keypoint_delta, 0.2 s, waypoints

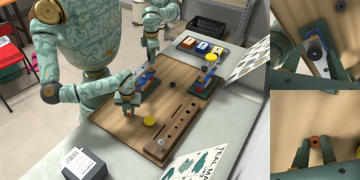R -56 801 645, 0 100 -1, 99 0 -13, 23. L 54 651 866, 1 100 0, 24 0 -97, 50. Base. Camera 822, -3 71 70, 100 4 0

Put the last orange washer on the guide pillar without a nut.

R500499501521500497477500502 L500500500499501501500501501 B500500500
